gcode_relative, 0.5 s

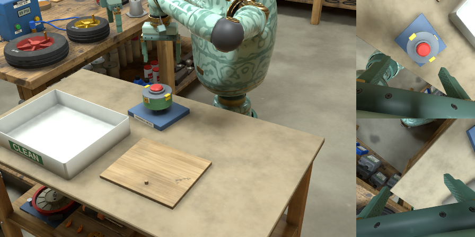R 452 -143 241, 0 0 -100, 0 100 0, 110. L 388 193 219, 2 1 -100, 86 -51 1, 99. Base. Camera 825 1411 826, -31 -78 -55, -92 39 -4

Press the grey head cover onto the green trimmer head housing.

T2 G91 G1 X-6.8 Y1.5 Z8.2
